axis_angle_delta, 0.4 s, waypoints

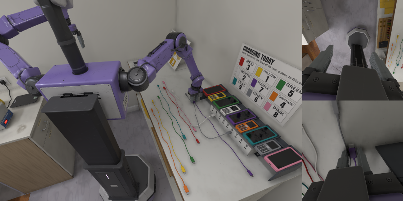R 339 -600 18, 0 0 -100, 32 -95 0, 25. L 388 172 488, 0 0 -100, 0 -100 0, 94. Base. Camera -519 -354 828, 73 7 -67, 2 -100 -9

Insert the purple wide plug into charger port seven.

right position: 0.0 0.0 -0.2; rotation: -0.49 -0.86 -0.13 0.2
left position: 0.0 0.0 0.0
base: 0.0 0.0 0.0
